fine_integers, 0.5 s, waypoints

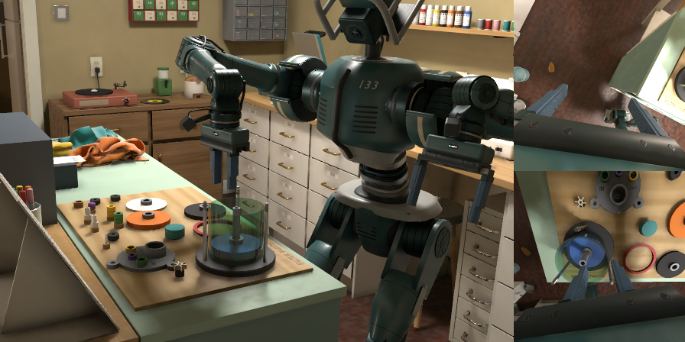R 469 -49 185, 0 0 -100, -4 -100 0, 41. L 359 407 220, 34 0 -94, -1 -100 0, 110. Base. Camera 1332 928 575, -67 -69 -27, -72 70 2
46934,-4946,18506,-31397,671,-55,4149,35913,40731,22004,30912,-78,5494,11000,0,0,0

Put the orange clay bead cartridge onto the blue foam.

47167,-20113,13381,-31512,79,26,4449,35942,40677,21996,30922,-78,5494,11000,-3,-1,0
